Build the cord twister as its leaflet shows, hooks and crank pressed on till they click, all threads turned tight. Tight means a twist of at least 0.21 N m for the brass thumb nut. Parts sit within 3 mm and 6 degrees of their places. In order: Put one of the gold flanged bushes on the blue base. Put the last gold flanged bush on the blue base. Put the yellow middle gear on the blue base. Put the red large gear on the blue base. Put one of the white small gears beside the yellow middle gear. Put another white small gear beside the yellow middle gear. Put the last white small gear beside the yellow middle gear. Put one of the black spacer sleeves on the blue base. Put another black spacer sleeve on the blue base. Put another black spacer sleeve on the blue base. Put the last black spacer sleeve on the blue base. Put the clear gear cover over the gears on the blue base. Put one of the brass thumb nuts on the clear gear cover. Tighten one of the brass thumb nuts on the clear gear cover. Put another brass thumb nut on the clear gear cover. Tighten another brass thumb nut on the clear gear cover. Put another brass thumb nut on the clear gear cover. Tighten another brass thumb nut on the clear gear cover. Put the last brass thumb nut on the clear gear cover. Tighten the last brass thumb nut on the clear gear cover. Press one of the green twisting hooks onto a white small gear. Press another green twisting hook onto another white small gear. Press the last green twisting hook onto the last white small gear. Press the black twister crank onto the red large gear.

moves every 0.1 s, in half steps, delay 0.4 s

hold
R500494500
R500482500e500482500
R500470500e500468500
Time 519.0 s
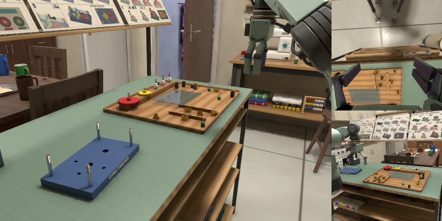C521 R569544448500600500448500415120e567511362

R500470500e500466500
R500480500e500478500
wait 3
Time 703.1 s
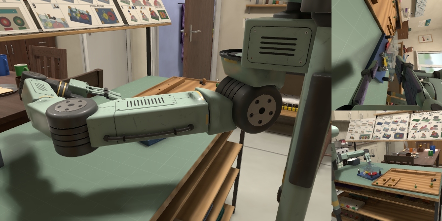C521 R456574452591533524535406496044e455554366

R505508471500480480500
R506506472502480481500
R511504473502480481500
R516504472503484482500
R524506473505486486500
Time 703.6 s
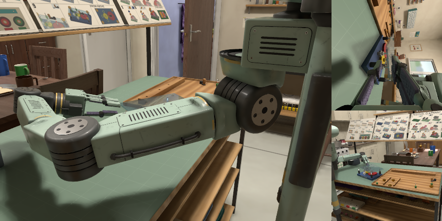C521 R457576444590517541518402501024e460562352

R527504475507490488500
R522502481505492491500
R511502489504496495500
R504500495
R501500498501500498500
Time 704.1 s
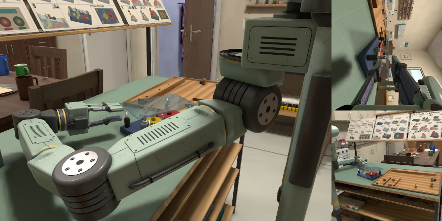C521 R462577438585504552506400499024e469571338

hold
hold
hold
R508500506500500500493
R519500512
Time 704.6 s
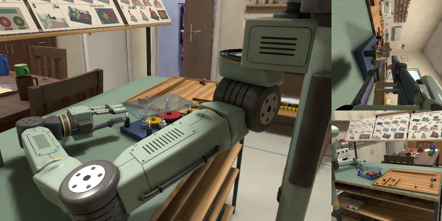C521 R463577437584501554503400497024e472573335

R522502514
R522502514499500502500
R522500514
R520500513
R516500512
R511500509
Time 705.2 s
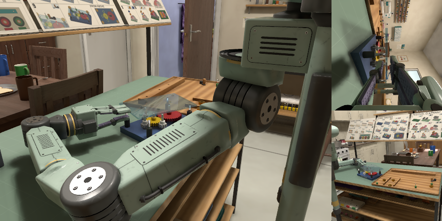C521 R467577439584501554503400497017e472573335

hold
R502500501
hold
R500500500500500500483
hold
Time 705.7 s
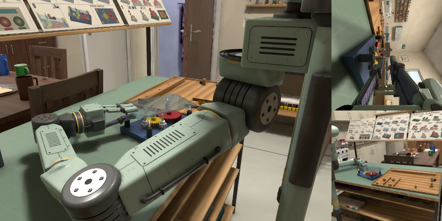C521 R471577442584501554503400497017e472574335

hold
hold
hold
hold
hold
hold
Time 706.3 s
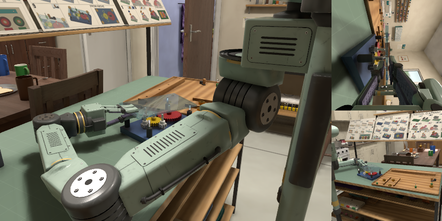C521 R471577442584501554503400497006e472574335

hold
hold
R500490500
R500480500e497484498
R501476498
R504478495501498498500
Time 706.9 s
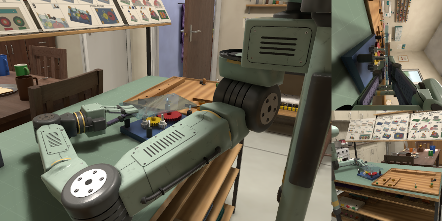C521 R471577442584501554503400497006e472574335

R508486486501490496500
R513494477500484493500
R516500469500482493500
R516502469501482496500
R515502471501482496500
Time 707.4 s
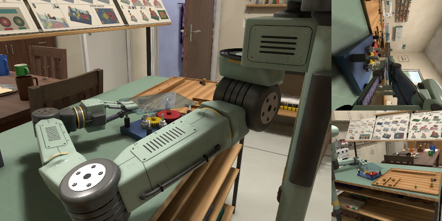C521 R472573441583502555504400498006e474571332

R515502474501484496500
R510502480501488496500
R506500489
hold
R501500498501500498500
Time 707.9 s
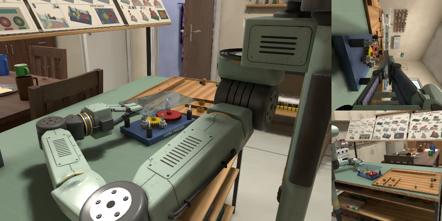C521 R476573434572499569500400499006e488574318

hold
hold
hold
hold
hold
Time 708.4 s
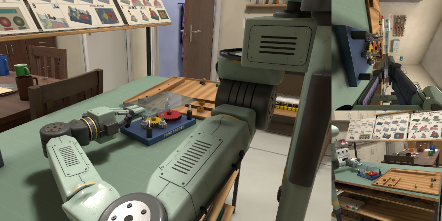C521 R477573432569499572499400499006e490574316

R498500499
R498504499503500500500
R500510500
R501512498
R501510498503500500500
R500508500
R500510500
R500510500
